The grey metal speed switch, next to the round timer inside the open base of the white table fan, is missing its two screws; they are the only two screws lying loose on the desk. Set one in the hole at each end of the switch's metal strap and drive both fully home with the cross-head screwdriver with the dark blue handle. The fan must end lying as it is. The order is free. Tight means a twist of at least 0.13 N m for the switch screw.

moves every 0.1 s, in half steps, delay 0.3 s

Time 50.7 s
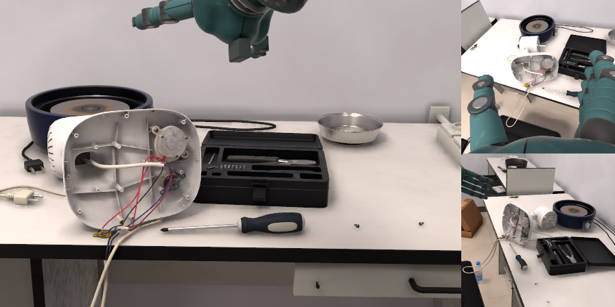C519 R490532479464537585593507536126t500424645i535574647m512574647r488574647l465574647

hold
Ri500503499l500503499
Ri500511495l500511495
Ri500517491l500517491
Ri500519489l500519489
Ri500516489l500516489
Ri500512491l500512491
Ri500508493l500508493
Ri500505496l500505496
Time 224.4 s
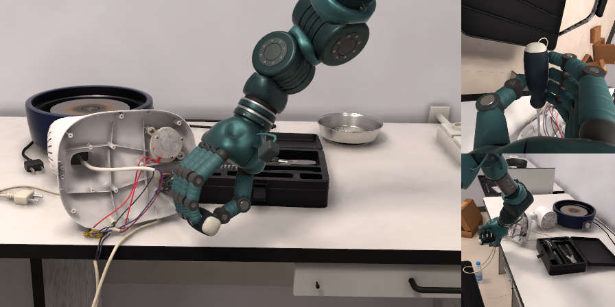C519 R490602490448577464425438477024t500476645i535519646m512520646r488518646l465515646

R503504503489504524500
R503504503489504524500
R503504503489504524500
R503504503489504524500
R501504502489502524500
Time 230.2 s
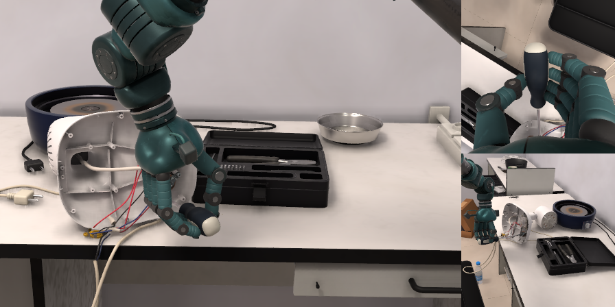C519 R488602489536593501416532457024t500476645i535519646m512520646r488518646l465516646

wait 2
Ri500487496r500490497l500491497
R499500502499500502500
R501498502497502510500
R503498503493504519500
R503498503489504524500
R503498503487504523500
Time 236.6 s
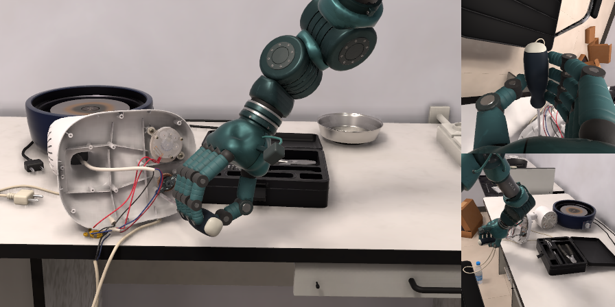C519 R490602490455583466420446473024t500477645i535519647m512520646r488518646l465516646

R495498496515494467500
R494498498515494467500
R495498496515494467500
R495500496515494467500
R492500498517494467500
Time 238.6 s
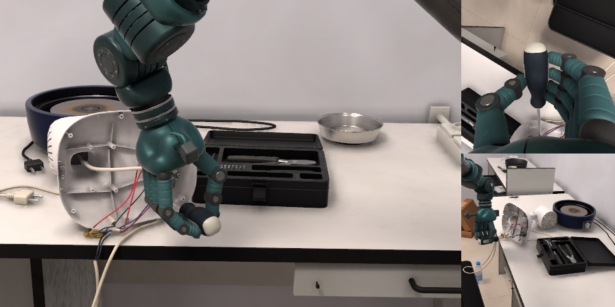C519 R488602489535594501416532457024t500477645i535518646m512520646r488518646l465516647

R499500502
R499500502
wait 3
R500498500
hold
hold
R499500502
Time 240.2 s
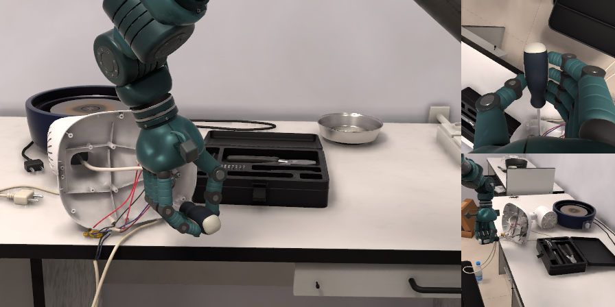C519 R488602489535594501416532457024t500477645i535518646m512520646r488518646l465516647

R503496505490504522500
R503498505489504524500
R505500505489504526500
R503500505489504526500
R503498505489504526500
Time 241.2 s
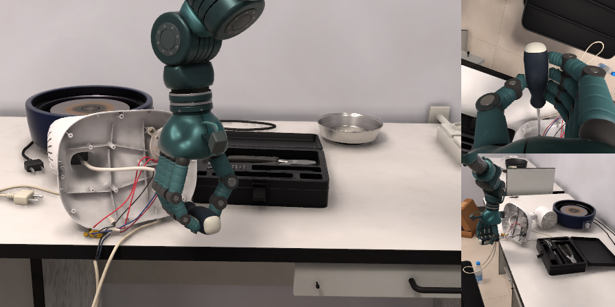C519 R489602490503599486409497459024t500477645i535519646m512520646r488518647l465516647

R505500505489504526500
R505500505489504526500
R503500505489504526500
R503500503489504524500
R503502503487504523500
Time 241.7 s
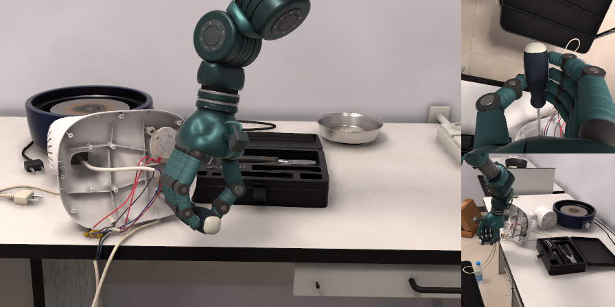C519 R489602490481595476410473464024t500477645i535519646m512520646r488518647l465516647

R503502503489504524500
R503502503489504526500
R503502505489504526500
R505502505489504524500
R503502503489504526500
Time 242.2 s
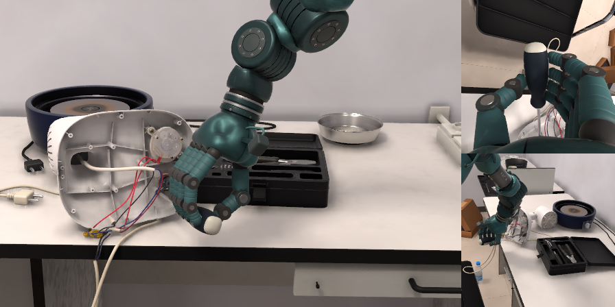C519 R490602490461587469417452471024t500477645i535519646m512520646r488518647l465516647

R503502503489504526500
R503504503487504525500
R503502503489504524500
R503504503489504524500
R501504502489504526500
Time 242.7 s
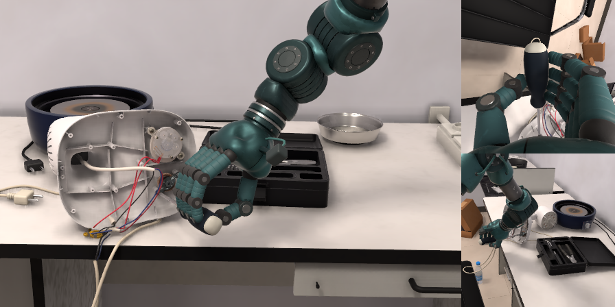C519 R490602490443573462429433480024t500477645i535519646m512520646r488518647l465516647

R501504502489504526500
R503504503489504524500
R503504503489504526500
R501504502489504526500
R501504502489504526500
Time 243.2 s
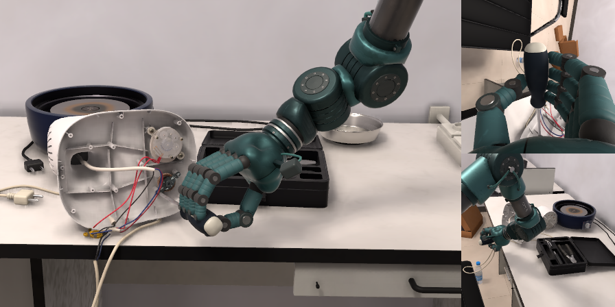C519 R491603491428555458444418489024t500477645i535519646m512520646r488518647l465516647

R501504502489504524500
R501504502489504526500
R501504502489504526500
R501504502489504524500
R499502502494502515500
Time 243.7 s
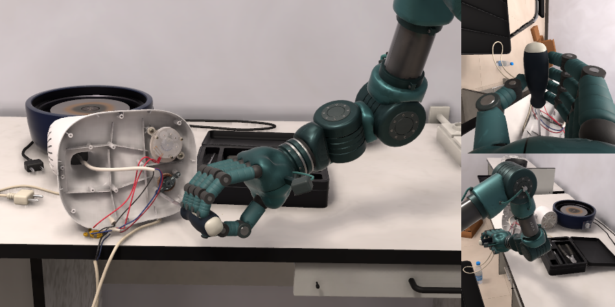C519 R491603491417535457462408499024t500477645i535519646m512520646r488518646l465516647

hold
hold
R500500500
R501500496
hold
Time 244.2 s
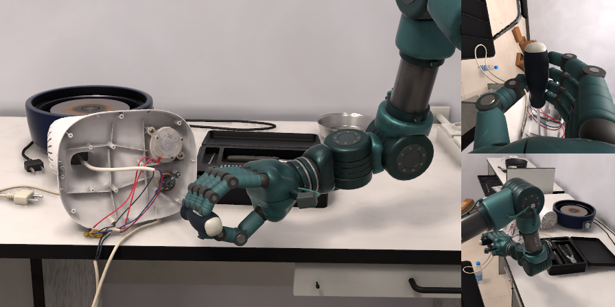C519 R491603491412521457474404505024t500477645i535519646m512520646r488518646l465516647

R501500496501500498500
R501498498506498487500
R498496499511494476500
R498494499514494471500
R498494499515494467500
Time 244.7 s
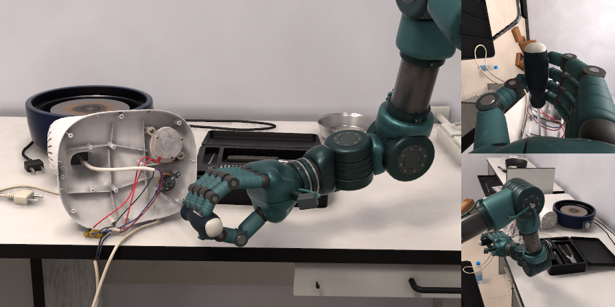C519 R491604490413525457471404504024t500477645i535519646m512520646r488518646l465516647

R498492499515494467500
R496492499515494467500
R496494499515496467500
R496494499515494467500
R496496499515494467500
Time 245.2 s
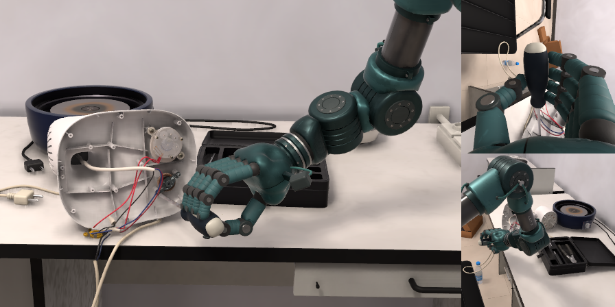C519 R491603490425550457448415491024t500477645i535519646m512520646r488518646l465516647

R496496499517494467500
R494496498517496467500
R494496498515496467500
R496496499515494467500
R496494499515494467500
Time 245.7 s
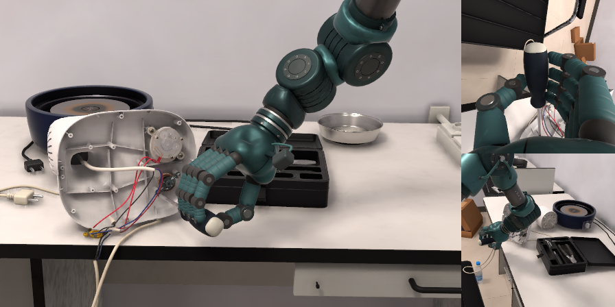C519 R491602490445575463427436478024t500477645i535519646m512520646r488518646l465516647

R495496496515494467500
R494496498515496469500m500487495r500489496l500490496
R494498498515496469500
R494498498515494467500
R493498496515494467500
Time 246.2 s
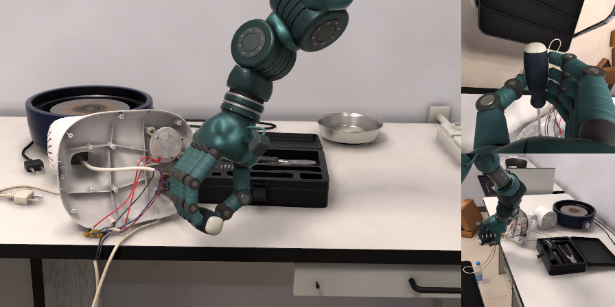C519 R490602490472592472413463467024t500477645i535519646m512520646r488518646l465516647

R493500496515494467500
R495500496517494467500
R495500496517494467500
R495500496515494467500
R494502498515494467500
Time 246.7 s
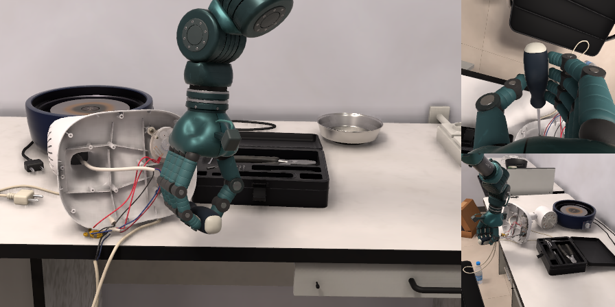C519 R489601489503599485409497460024t500477645i535519646m512520646r488518646l465516646

R494502498515494467500
R495504496515494469500
R497504497510496480500
R499502498505498491500
hold
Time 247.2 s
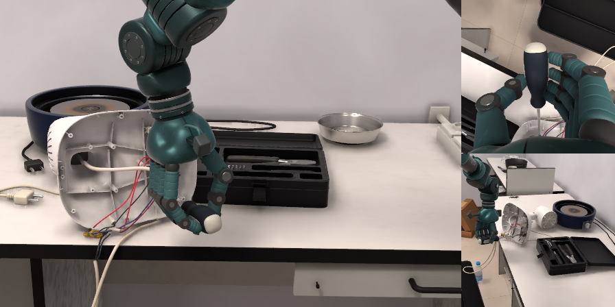C519 R488601489529596498413525457024t500477645i535518646m512520646r488518646l465516646

hold
hold
R499500502
hold
hold
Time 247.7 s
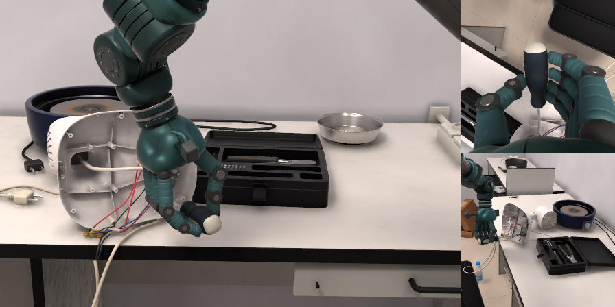C519 R488602489535594501416532457024t500477645i535519646m512520646r488518646l465516646

R499498502
hold
R498500501
hold
R499500502
hold
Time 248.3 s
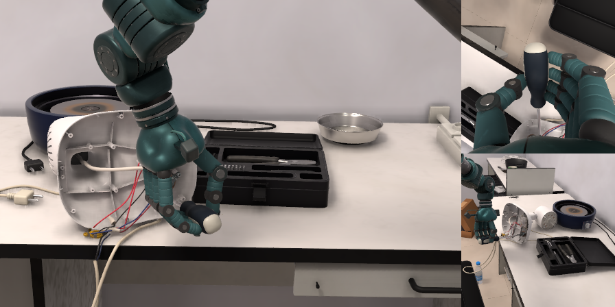C519 R488601489535594501416532457024t500477645i535519646m512520646r488518646l465516646

hold
hold
R501500498
R501500496
hold
R500498500
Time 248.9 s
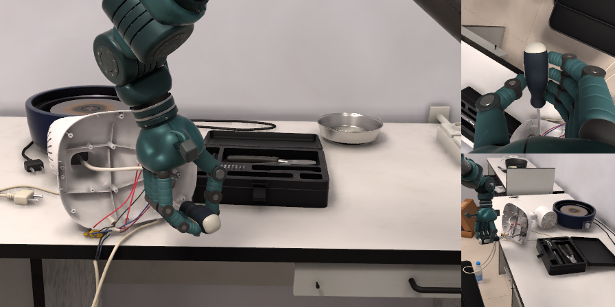C519 R488602489535594501416532457024t500477645i535518646m512520646r488518646l465516646

R499500502
R499500502
hold
hold
R499500502
R499500504499500502500
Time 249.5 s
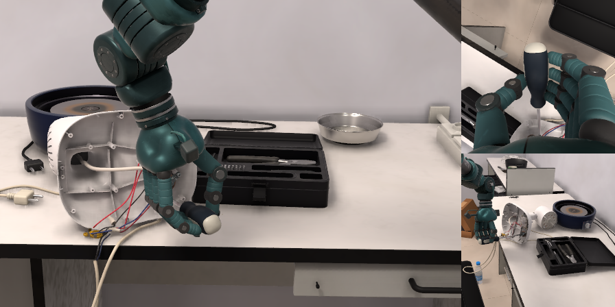C519 R488602489535594501416532457024t500477645i535518646m512520646r488518646l465516646

R501500504495502509500
R501498504493504519500
R503498505490504522500
R503498505489504524500
R503498505489504526500
R503498505489504526500
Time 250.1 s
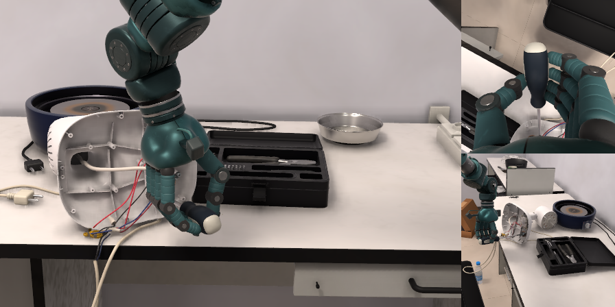C519 R488602490526596496412522457024t500477645i535519646m512520646r488518646l465516646

R503498505489504526500
R505500505487504525500
R505500505489504526500
R503500503489506526500
R503498503489506526500
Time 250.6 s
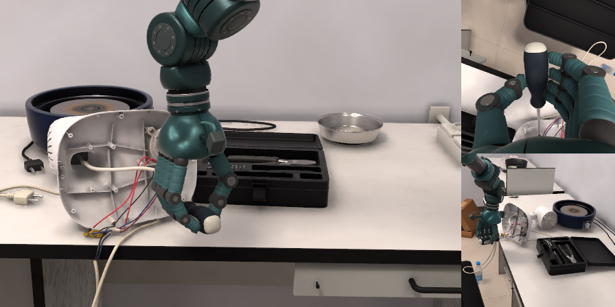C519 R489602490503599485409497459024t500477645i535519646m512520646r488518646l465516646

R503498505487504525500
R503500505487504525500
R503502503489504524500
R505502504489504524500
R505500504489504526500
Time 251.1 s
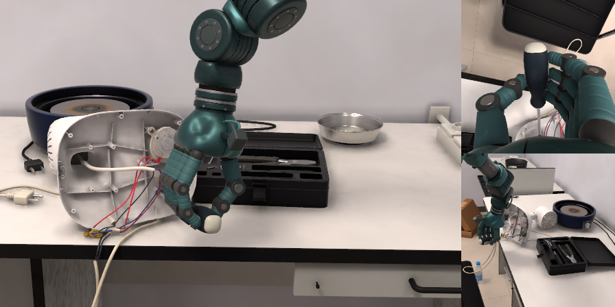C519 R489602490483596476410475464024t500477645i535519646m512520646r488518646l465516646

R505502504489504526500
R503502503489504524500
R503502503489504524500
R503502503489504526500
R503502503487504525500
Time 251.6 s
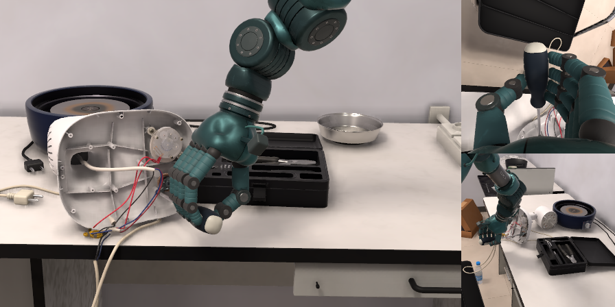C519 R490602490463588469416454470024t500477645i535519646m512520646r488518646l465516646

R503502503487504525500
R503502503489504524500
R503504503489504524500
R503504503489504526500
R503504503489504526500
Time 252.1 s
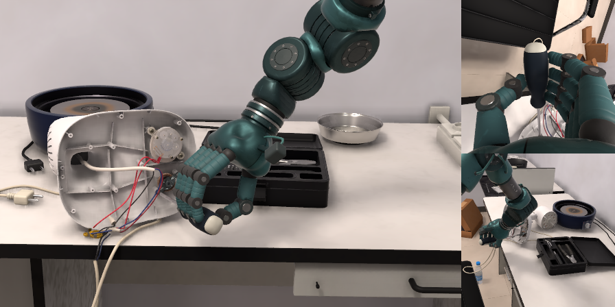C519 R490602491443573462428434479024t500477645i535519646m512520646r488518646l465516646

R503502503489504526500
R503504503489504526500
R503504503489504526500
R501504502489504526500
R501504502489504526500
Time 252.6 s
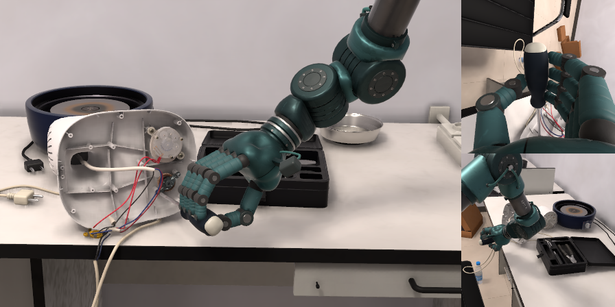C519 R491603491429557458442419487024t500477645i535519646m512520646r488518646l465516646

R501504502489504524500
R501504502489504524500
R501504502489504526500
R501504502489504526500
R501504502489504524500
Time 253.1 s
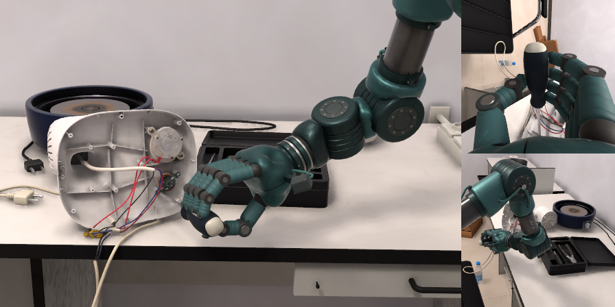C519 R491603491418537456460408497024t500477645i535519646m512520646r488518646l465516646

R499502502492504514500
R499502502496502507500
hold
hold
hold
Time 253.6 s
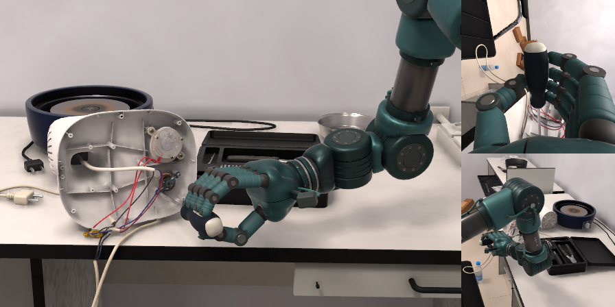C519 R491604491412521457474404505024t500477645i535519646m512520646r488518646l465516646

R502500501
R503500497
R501498496
R501498496501500498500
R499498498506498487500
R498496499511494474500
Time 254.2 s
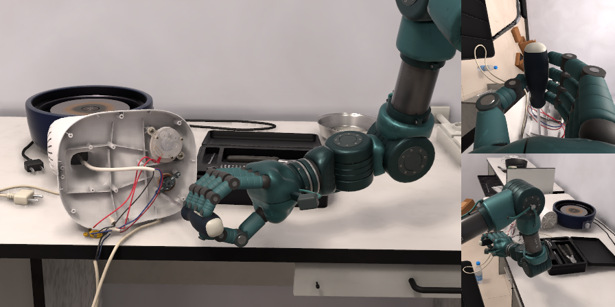C519 R492604490412521457475403505024t500477645i535519646m512520646r488518646l465516646

R498492499515494469500
R498492499515494467500
R498494499515494467500
R496494499515494467500
R496494499515496467500
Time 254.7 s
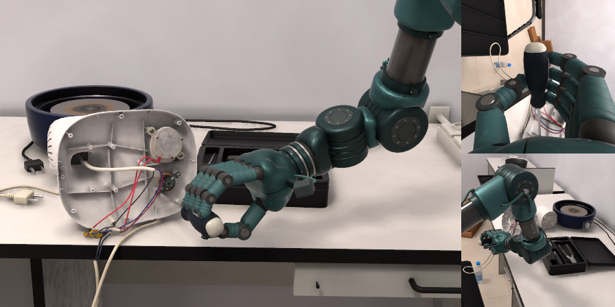C519 R491603490422545457453412494024t500477645i535519646m512520646r488518646l465516646

R496494499515496467500
R496494499515494467500
R496496499515494467500
R496496501517494467500
R496496499515494469500
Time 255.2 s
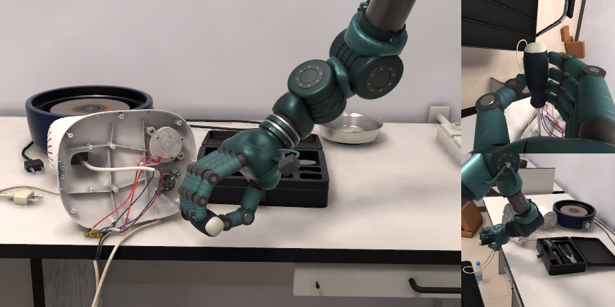C519 R491602490441571461430431481024t500477645i535519646m512520646r488518646l465516646

R495494496515494467500
R494496498515494467500
R492496498517494467500
R494498498517496467500
R495498496515496467500
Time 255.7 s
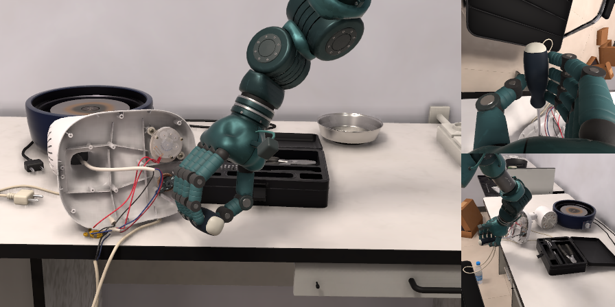C519 R490602490464588468416454470024t500477645i535519646m512520646r488518646l465516646

R494498498515494467500
R494498498515494467500
R493498496515494467500
R493500496515494467500
R495500496515494467500
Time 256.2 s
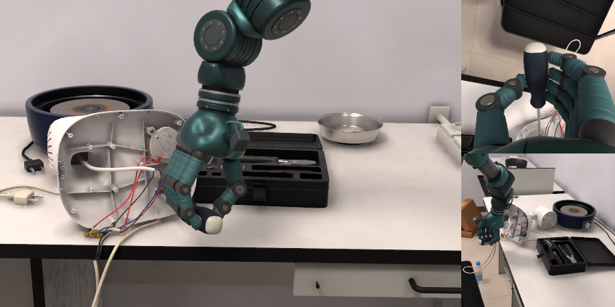C519 R490601490492598480409485462024t500477645i535519646m512520646r488518646l465516646

R495502496515494469500
R492502498517494467500
R494502498517494467500
R495502496515494469500
R497502497510496480500
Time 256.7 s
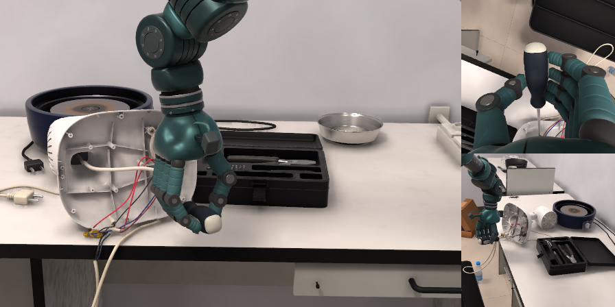C519 R488601489524597495412520457024t500477645i535519646m512520646r488518646l465516646

hold
hold
R501502498501500498500
hold
R500500500
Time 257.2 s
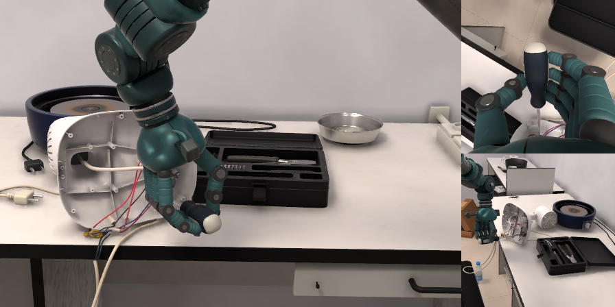C519 R488601489535594501416532457024t500477645i535519646m512520646r488518646l465516646

hold
R499500502
hold
R499500502m500487496r500488495
R499500502
R499500502
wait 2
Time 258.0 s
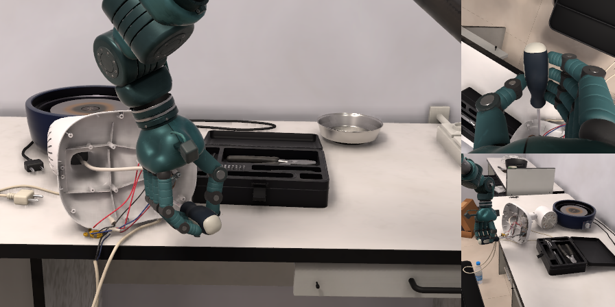C519 R488602489536593501416533457024t500477645i535519646m512520646r488518646l465516646

R498500499
R499500498
hold
hold
R499500502
hold
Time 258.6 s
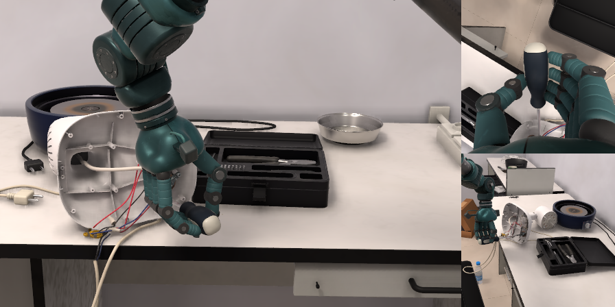C519 R488602489536593501416533457024t500477645i535519646m512520646r488518646l465516646

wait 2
R499500502
R499500504499500502500
R499500504495502509500
R501498504491502518500
R503498505489504524500
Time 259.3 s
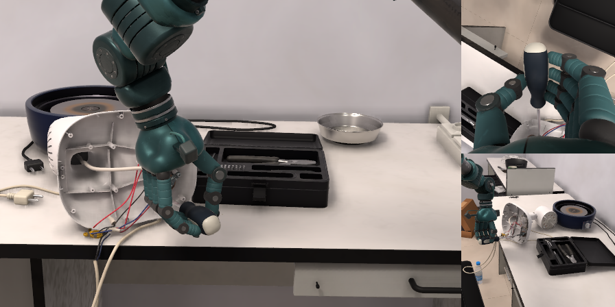C519 R488602490535594501416532457024t500477645i535519646m512520646r488518646l465516646

R503498505489504524500
R503498505489504524500
R505498505489504526500
R505498505489504526500
R503500505489504526500
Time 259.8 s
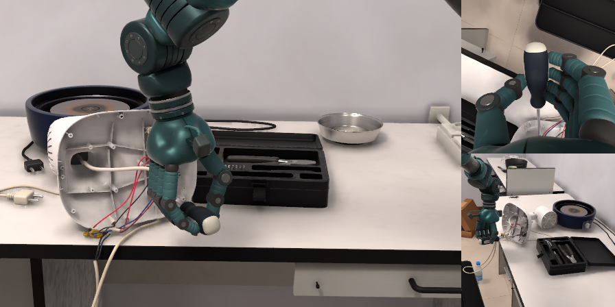C519 R488602490518598492410513458024t500477645i535519646m512520646r488518646l465516646

R503500503489504526500
R503498505489504526500
R503498505487504525500
R503500505487504525500
R503500503489504526500
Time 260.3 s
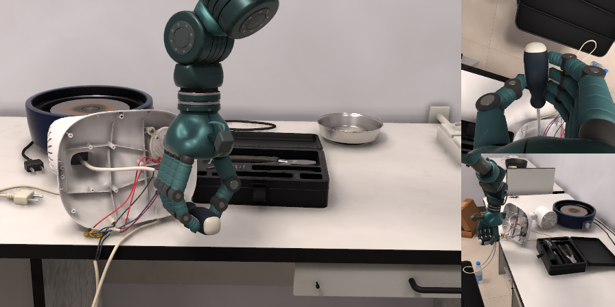C519 R489602490496598483409490461024t500477645i535519646m512520646r488518646l465516646

R503500503489504526500
R503500503489504526500
R505502504489504524500
R505502504489504524500
R503502505489504524500
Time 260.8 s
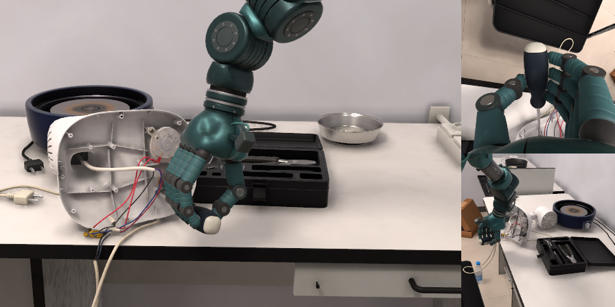C519 R489602490475593473412467466024t500477645i535519646m512520646r488518646l465516646

R503502503489504526500
R503500503489504526500
R503502503487504525500
R503502503487504525500
R505502504489504526500
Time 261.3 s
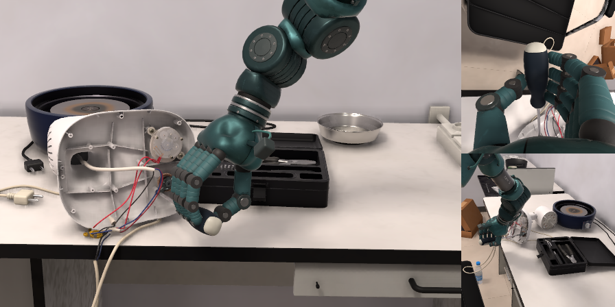C519 R490602490455583467420446473024t500477645i535519646m512520646r488518646l465516646

R503502503489504524500
R503504503489504524500
R503504503489504526500
R503502503489504526500
R503504503489504526500
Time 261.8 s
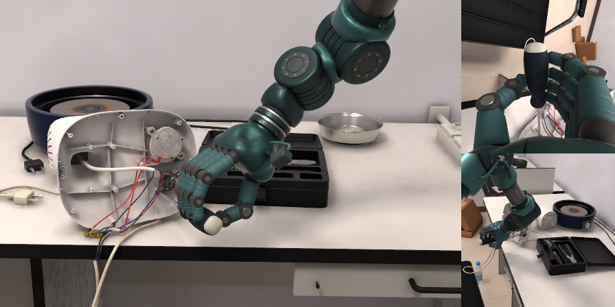C519 R490602491438568461433428482024t500477645i535519646m512520646r488518646l465516646

R501504502489504524500
R501504502489504526500
R501504502489504526500
R501504502489504526500
R501504502489504524500
